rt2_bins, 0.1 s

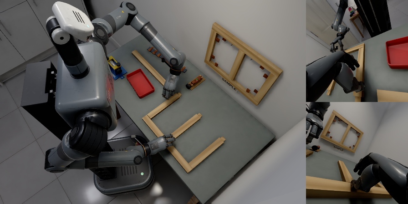R 347 -96 45, 61 29 -74, 77 -1 64, 25, tips 17 26 124, 25 67 124, 6 67 124, -13 40 67. L 400 185 72, -1 0 -100, 53 85 -1, 48, tips 17 -15 123, 26 -79 124, 6 -79 125, -13 -40 66. Base. Camera 251 -516 1226, 4 49 -87, 99 -16 -5

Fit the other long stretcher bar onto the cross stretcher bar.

0 128 128 128 128 128 128 153 128 128 128 128 128 128 128 128 128 128 128 128 122 146 129 128 128 116 127 128 128 128 128 128 128 128 128 128 128 128 128 128 128 128
